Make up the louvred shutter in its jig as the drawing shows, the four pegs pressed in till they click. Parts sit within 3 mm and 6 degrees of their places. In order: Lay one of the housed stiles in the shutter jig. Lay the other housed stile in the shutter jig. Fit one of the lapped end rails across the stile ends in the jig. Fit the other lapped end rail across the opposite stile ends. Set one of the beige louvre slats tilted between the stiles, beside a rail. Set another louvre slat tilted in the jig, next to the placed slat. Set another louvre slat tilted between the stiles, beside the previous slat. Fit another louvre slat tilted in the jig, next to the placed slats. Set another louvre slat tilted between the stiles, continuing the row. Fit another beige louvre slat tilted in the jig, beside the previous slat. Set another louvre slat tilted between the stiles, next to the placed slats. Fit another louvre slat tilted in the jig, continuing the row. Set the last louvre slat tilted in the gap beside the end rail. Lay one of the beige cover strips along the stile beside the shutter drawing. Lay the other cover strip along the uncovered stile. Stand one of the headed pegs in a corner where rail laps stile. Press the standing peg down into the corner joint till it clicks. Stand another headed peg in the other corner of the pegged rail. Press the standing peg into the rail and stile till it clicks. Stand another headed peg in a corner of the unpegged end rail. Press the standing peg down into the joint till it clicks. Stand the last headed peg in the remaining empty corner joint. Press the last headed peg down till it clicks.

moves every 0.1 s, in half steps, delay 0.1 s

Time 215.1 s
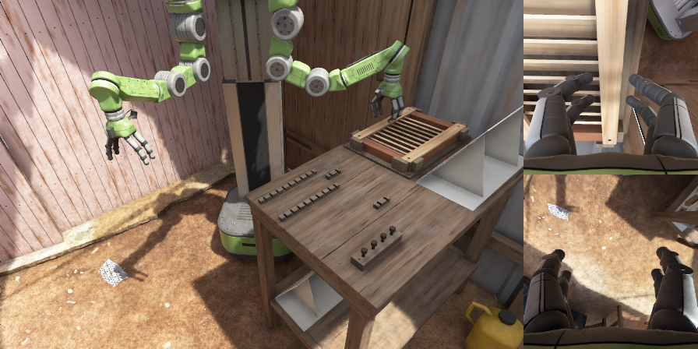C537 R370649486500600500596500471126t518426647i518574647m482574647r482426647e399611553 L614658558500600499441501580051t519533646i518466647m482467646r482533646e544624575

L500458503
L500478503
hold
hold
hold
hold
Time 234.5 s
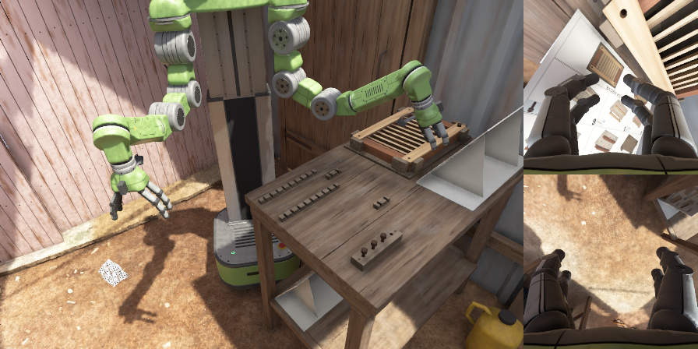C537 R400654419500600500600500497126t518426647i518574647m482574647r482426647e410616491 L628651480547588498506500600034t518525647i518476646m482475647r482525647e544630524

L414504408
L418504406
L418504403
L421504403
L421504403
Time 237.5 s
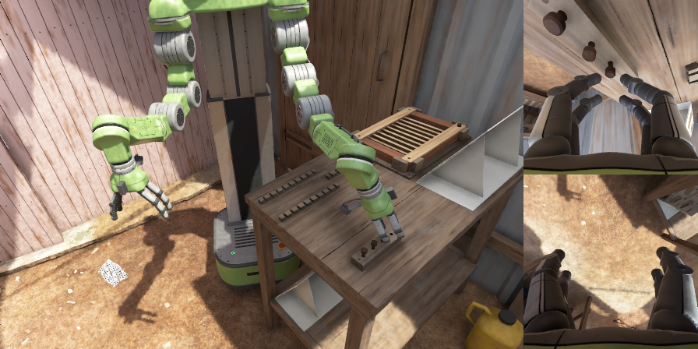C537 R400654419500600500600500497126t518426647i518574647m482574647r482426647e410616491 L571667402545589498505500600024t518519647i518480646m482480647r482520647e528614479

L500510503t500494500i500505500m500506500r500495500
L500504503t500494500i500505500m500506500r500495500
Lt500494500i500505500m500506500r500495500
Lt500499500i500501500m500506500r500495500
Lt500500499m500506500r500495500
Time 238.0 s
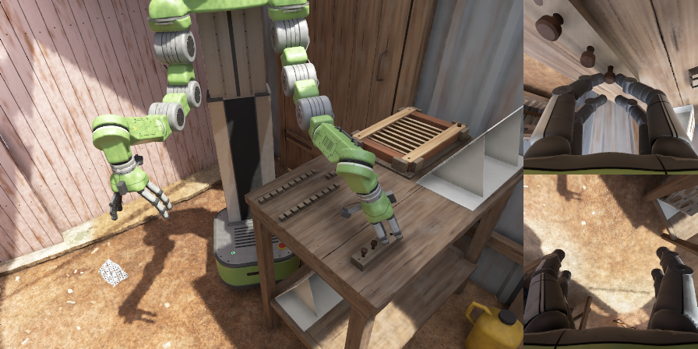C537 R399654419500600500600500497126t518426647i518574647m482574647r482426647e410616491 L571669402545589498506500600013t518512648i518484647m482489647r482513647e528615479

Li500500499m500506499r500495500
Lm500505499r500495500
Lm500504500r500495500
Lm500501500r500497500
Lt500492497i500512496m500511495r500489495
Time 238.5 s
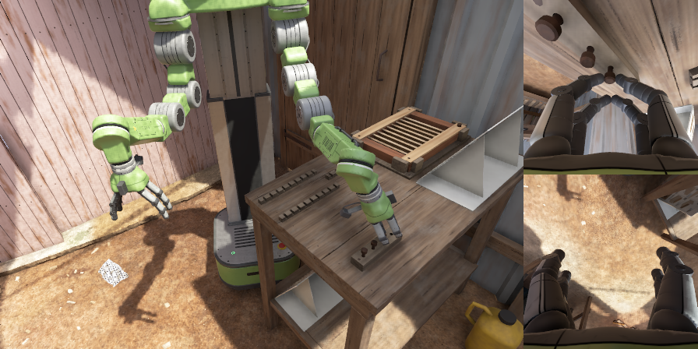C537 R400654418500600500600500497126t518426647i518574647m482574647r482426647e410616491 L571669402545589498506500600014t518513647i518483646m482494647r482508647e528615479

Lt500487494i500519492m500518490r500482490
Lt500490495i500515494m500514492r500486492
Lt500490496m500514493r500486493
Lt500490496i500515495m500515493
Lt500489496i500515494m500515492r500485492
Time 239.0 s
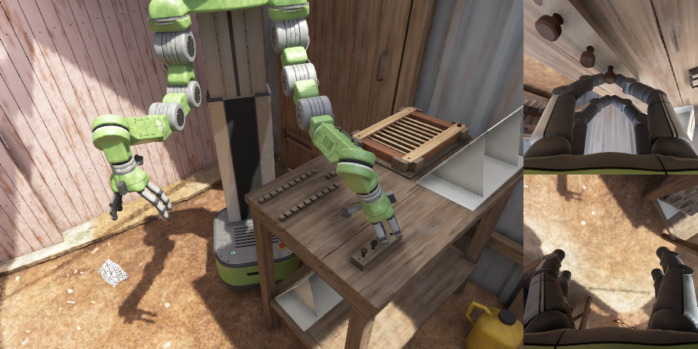C537 R400654419500600500600500497126t518426647i518574647m482574647r482426647e410616491 L571669402545589498506500600010t518511646i518486646m482496646r482506646e528615479

Li500516494m500516492r500484492
Lt500491497i500513495m500512494r500488494
Lt500497498i500504498m500504498r500496498
Lt500501500i500499500m500499500r500501500
Lt500501500i500499500m500499500r500501500
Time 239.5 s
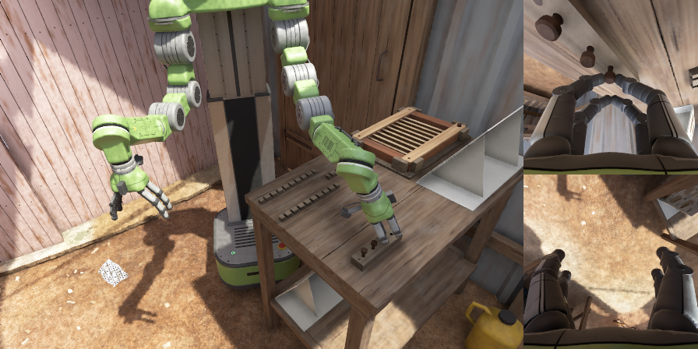C537 R400654419500600500600500497126t518426647i518574647m482574647r482426647e410616491 L571669402545589498506500600012t518512646i518484646m482495646r482508646e528615479

Lt500502500i500499500m500498500r500502500
Lt500502500i500498500m500498500r500502500
Lt500506500i500494500m500493500r500507500
Lt500511500i500489500m500483500r500514500
Lt500509500i500491500r500514500
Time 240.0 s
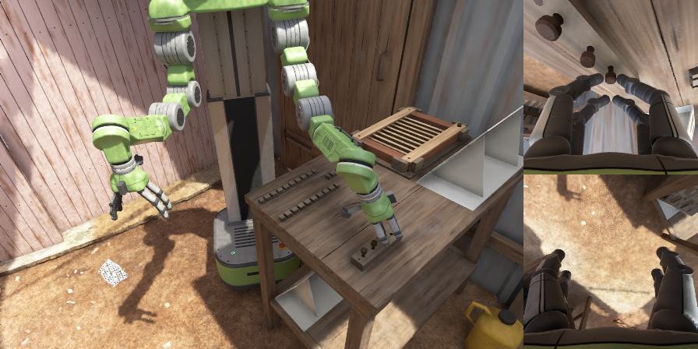C537 R400654419500600500600500497126t518426647i518574647m482574647r482426647e410616491 L571669402545589498506500600025t518519647i518478646m482487646r482515646e528615479

Li500496500
Li500501500
hold
hold
hold
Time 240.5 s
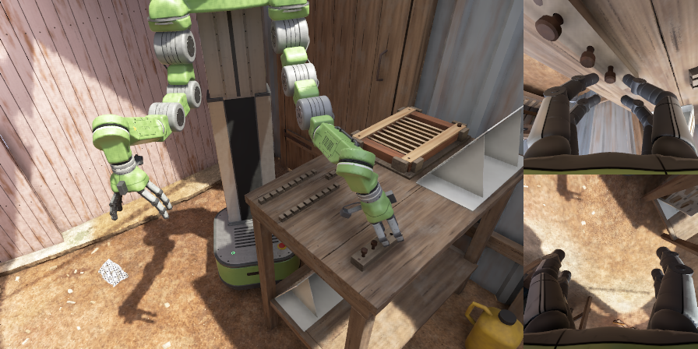C537 R400654419500600500600500497126t518426647i518574647m482574647r482426647e410616491 L571669402545589498506500600033t518524646i518476646m482476646r482524646e528615479

Lm500499500
hold
hold
L499492504
L499484504
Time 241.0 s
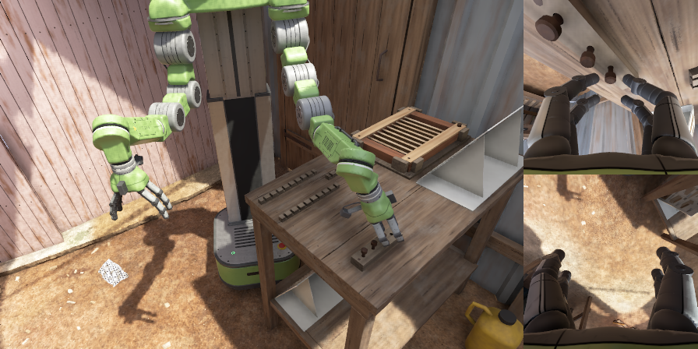C537 R400654419500600500600500497126t518426647i518574647m482574647r482426647e410616491 L571669402545589498506500600033t518524646i518476646m482475646r482525646e528615480

L499474501
L499470501
L500478503
hold
hold
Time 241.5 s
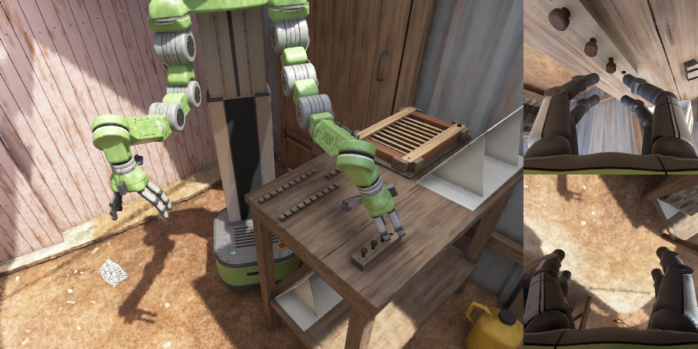C537 R400654419500600500600500497126t518426647i518574647m482574647r482426647e410616491 L571664402545589497506500600033t518524646i518476646m482475646r482525646e528614479

hold
hold
L497510503t500495500i500504500m500504500r500496500
L494520503500500497500
L496522502t500495500i500504500m500504500r500496500
L499518501t500495500i500504500m500504500r500496500
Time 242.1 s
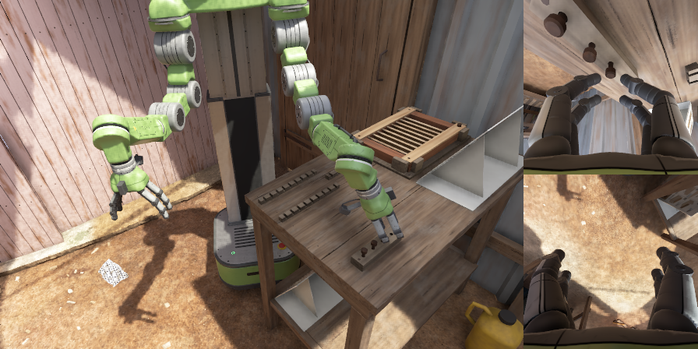C537 R400654419500600500600500497126t518426647i518574647m482574647r482426647e410616491 L570667402546589498506500600025t518520646i518479646m482479646r482521646e527615479

L500510503t500495500i500504500m500504500r500496500
Lt500495500i500504500m500504500r500496500
Lt500495500i500504500m500504500r500496500
Lt500495500i500504500m500504500r500496500
Lt501500500i500499500m500504500r500496500
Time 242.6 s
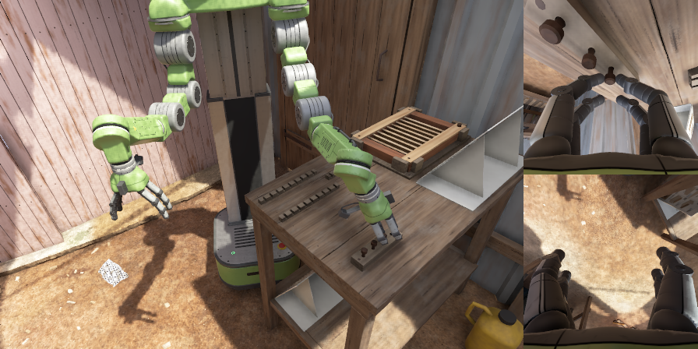C537 R400654419500600500600500497126t518426647i518574647m482574647r482426647e410616491 L570669402546589498506500600014t518513647i518483647m482484646r482515646e527615479

L500500503t500501500m500504500r500496500
Lm500504500r500496500
Lm500504500r500496500
Lm500504500r500495500
Lm500504500r500495500
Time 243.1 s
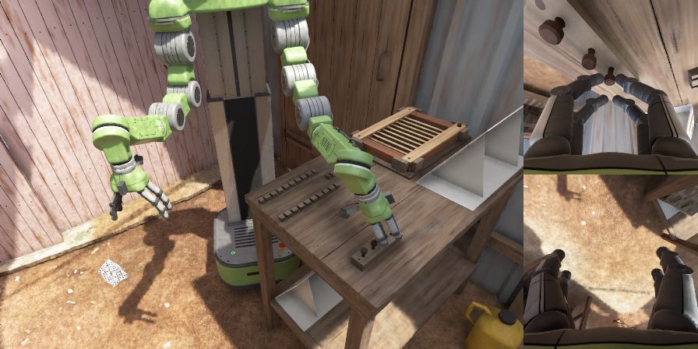C537 R400654418500600500600500497126t518426647i518574647m482574647r482426647e410616491 L570669401546589498506500600016t518514647i518482646m482490646r482510646e527615479

Lm500505500r500495500
Lm500505500r500496500
Lt500494498i500507498m500506497r500494497
Lt500485494i500520492m500518490r500481490
Lt500498500i500500501m500503500r500498500
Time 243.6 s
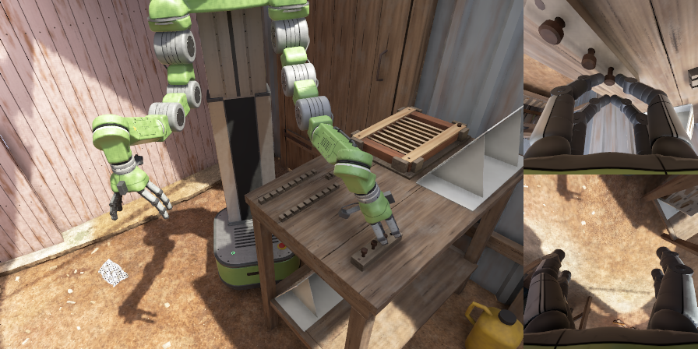C537 R400654419500600500600500497126t518426647i518574647m482574647r482426647e410616491 L570669401546589498506500600011t518511646i518485646m482494646r482505646e527615479

Lt500493497i500510496m500512495r500488495
L500496503t500485493i500522490m500524487r500477487
L500494503500498503500t500479488i500531483m500532479r500468479
L500488503m500531480
L499482504t500479489m500531480
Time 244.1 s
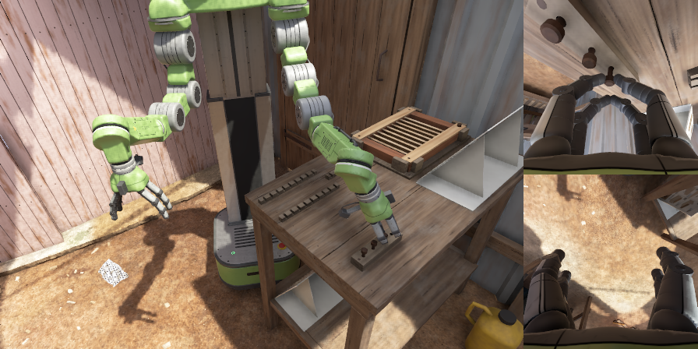C537 R400654419500600500600500497126t518426647i518574647m482574647r482426647e410616491 L570668402545589498505500600008t518510646i518486646m482495646r482505646e528614479

L499474504
L500466503
L500460503
L503452508
L508448521
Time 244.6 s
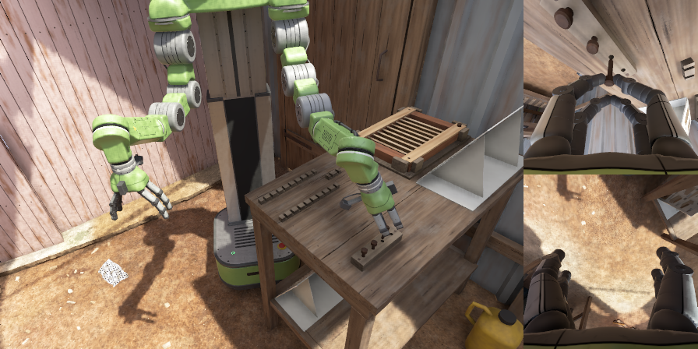C537 R399654419500600500600500497126t518426647i518574647m482574647r482426647e410616491 L570659402545589498505500600008t518510646i518486646m482495646r482505646e528612479

L523454552500498500500
L538466585500494500500
L548482609500492500500
L553492616500494500500
L556498619501494499500
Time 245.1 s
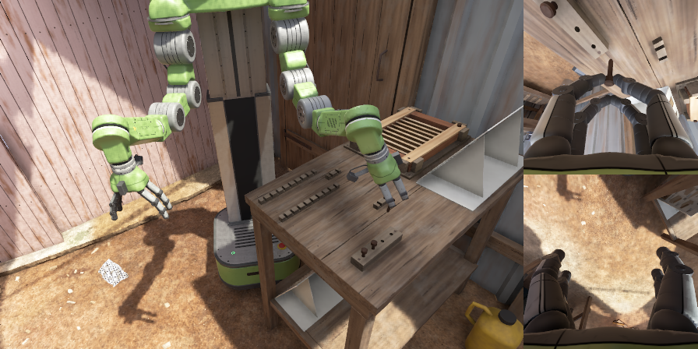C537 R400654419500600500600500497126t518426647i518574647m482574647r482426647e410616491 L580651424545589498502502600008t518510646i518486646m482495646r482505646e531622495

L556498619501492499500
L553498619503492500500
L553498619503492500500
Re500502497 L553498619501492499500e505516571
L554498617501492499500
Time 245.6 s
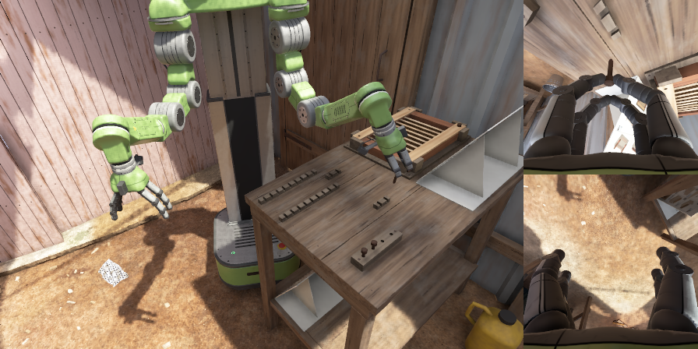C537 R400654419500600500600500497126t518426647i518574647m482574647r482426647e410616491 L594650455546589500496503600008t518510646i518486646m482495646r482505646e533630515

L554498617501492499500
L554498620503492500500
L554498620501492501500
L554498620500492500500
L553498619501492499500
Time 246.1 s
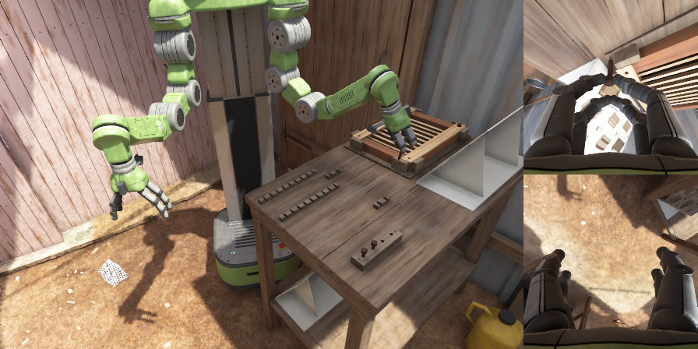C537 R400654419500600500600500497126t518426647i518574647m482574647r482426647e410616491 L608650486545589502490503599008t518510646i518486646m482495646r482505646e533634531

L552496617501492499500
L554496617501492499500
L554498617501494499500
L552498617500494500500
L552498617500492500500
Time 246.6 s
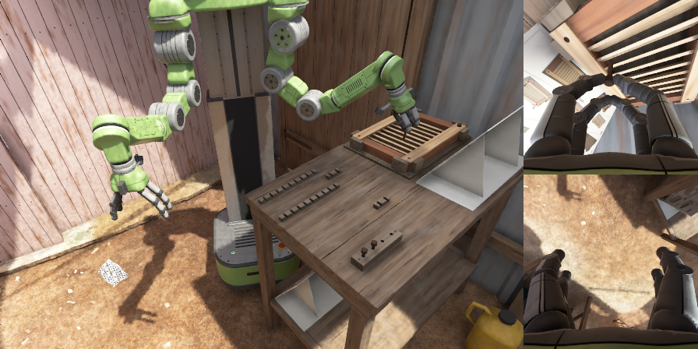C537 R400654419500600500600500497126t518426647i518574647m482574647r482426647e410616491 L622649517545589504484504599008t518510646i518486646m482495646r482505646e535636540

L552496617501492499500
L552496617501492499500
L552496617499492499500
L553496616499494499500
L553496616501494499500
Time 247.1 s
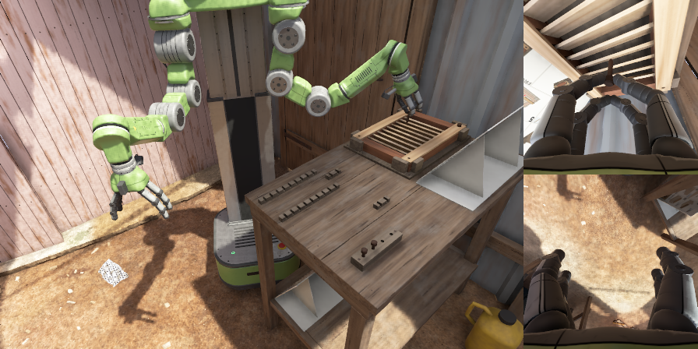C537 R400654419500600500600500497126t518426647i518574647m482574647r482426647e410616491 L636649548545589506478505597008t518510646i518486646m482495646r482505646e543635548

L552496617501492499500
L550494616500492497500
L550496613500494497500
L547502608501494499500
L541510594501494499500
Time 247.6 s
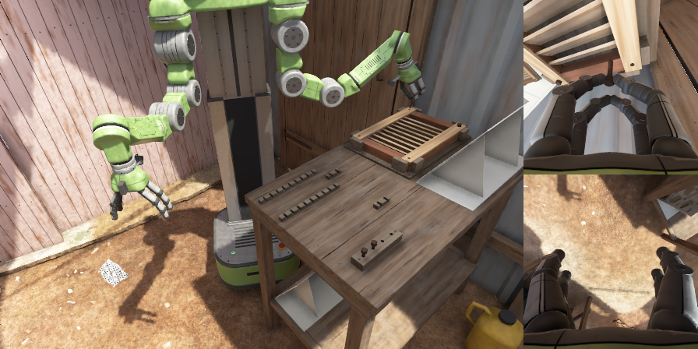C537 R400654419500600500600500497126t518426647i518574647m482574647r482426647e410616491 L649648578545589508473505596008t518510646i518486646m482495646r482505646e556631559

L526524560
L511532527
L500522506
L499506499
hold
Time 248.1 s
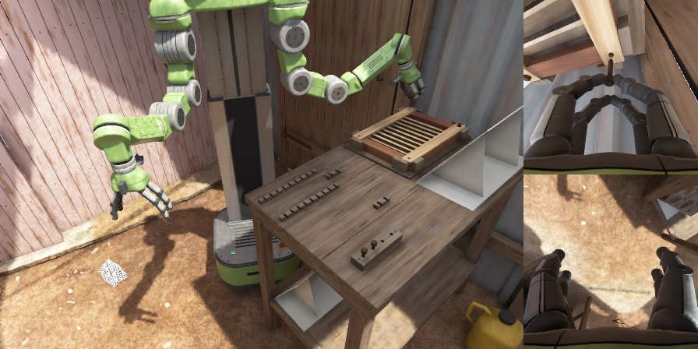C537 R400654419500600500600500497126t518426647i518574647m482574647r482426647e410616490 L653654587545589509471505596008t518510646i518486646m482495646r482505646e558631562

hold
hold
hold
hold
L496498502
L494498500
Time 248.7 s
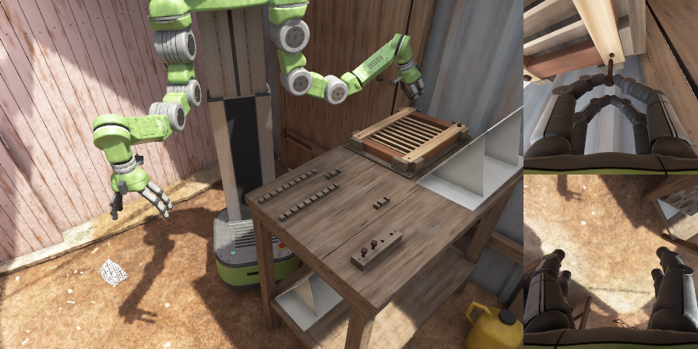C537 R400654419500600500600500497126t518426647i518574647m482574647r482426647e410616490 L653654586546588509471505596008t518510646i518486646m482495646r482505646e557631561

hold
hold
hold
L499500501500500497500
L496500502503500494500
L494500500504498493500
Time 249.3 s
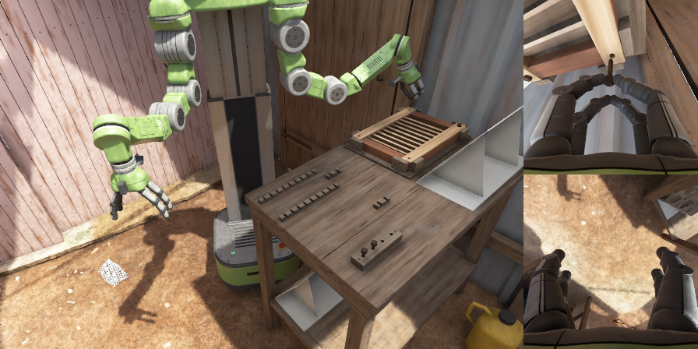C537 R400654419500600500600500497126t518426647i518574647m482574647r482426647e410616491 L653654586547588510471504596008t518510646i518486646m482495646r482505646e556632561

L496500499501498493500
L497500500501500496500
hold
hold
hold
Lt500481490i500530484
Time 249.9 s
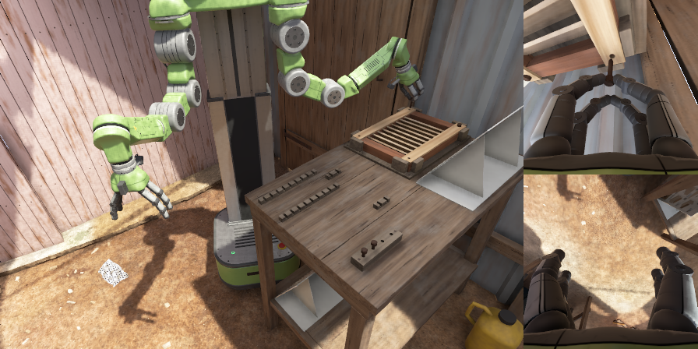C537 R400654419500600500600500497126t518426647i518574647m482574647r482426647e410616491 L652654586550586512471504596008t518510646i518486646m482495646r482505646e554634560

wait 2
L497500503
L497506503501500499500
L497510503
L499510501
L500510503
L500510503
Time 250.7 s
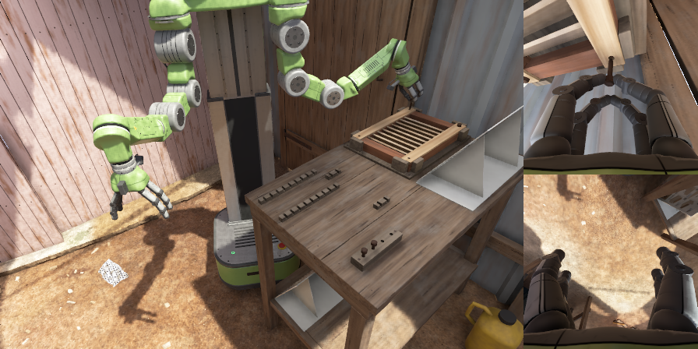C537 R400654419500600500600500497126t518426647i518574647m482574647r482426647e410616491 L652656586550586512471503596008t518510646i518486646m482495646r482505646e553635560

L499510501
L499510501
L499510501
L497510500
L496510502
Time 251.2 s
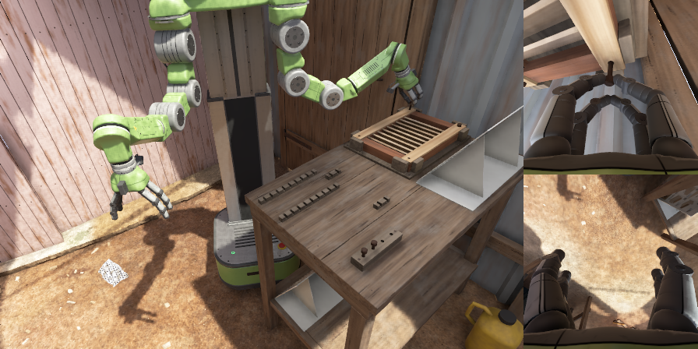C537 R400654419500600500600500497126t518426647i518574647m482574647r482426647e410616491 L653659586550586512471503596008t518510646i518486646m482495646r482505646e553636560

L496512502
hold
L499508501
hold
hold
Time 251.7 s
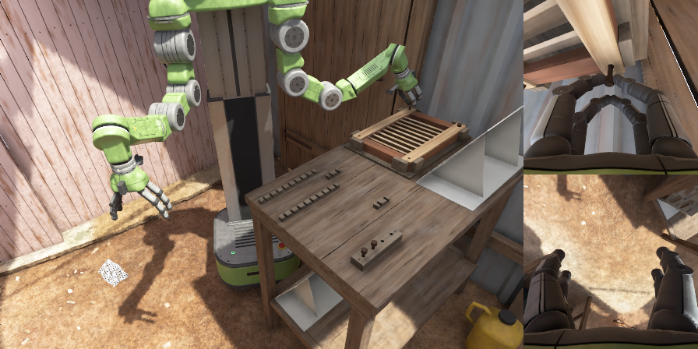C537 R400654419500600500600500497126t518426647i518574647m482574647r482426647e410616491 L652660586551585512471503596008t518510646i518486645m482495646r482505646e552637560

Lt500489495i500518492m500518490r500481490
Lt500499499i500502499m500502499r500498499
L499504501t500501500i500499500m500499500r500501500
Lt500501500i500499500m500499500r500501500
Lt500502500i500498500m500499500r500501500
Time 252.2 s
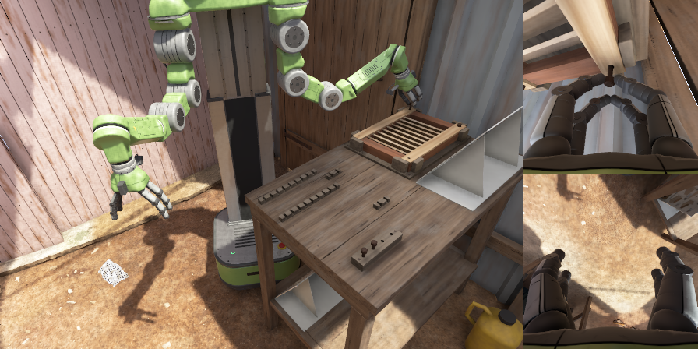C537 R400654419500600500600500497126t518426647i518574647m482574647r482426647e410616491 L652661586550586512471503596012t518512646i518484646m482493647r482507647e552637560

Lt500502500i500498500m500498500r500502500
Lt500509500i500491500m500489499r500511499
L499494501m500487500r500513500
L499478501t501505501i500495501m500489500r500511500
L500462500i500500501
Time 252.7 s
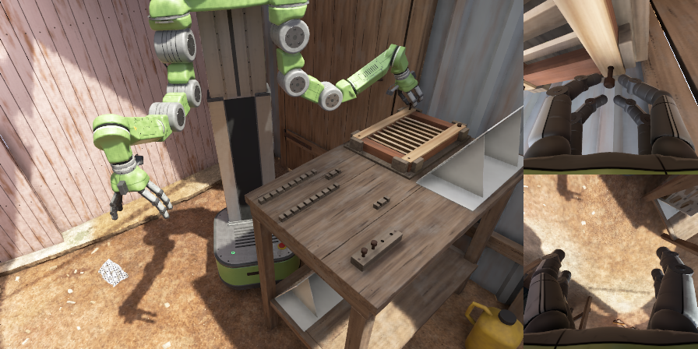C537 R400654419500600500600500497126t518426647i518574647m482574647r482426647e410616491 L652661586550586512471503596028t518520646i518476646m482483646r482517647e553636560

L504462487i500502501
L508474474t500501500i500503500
L508494474t500501500
L507512481
L501524493
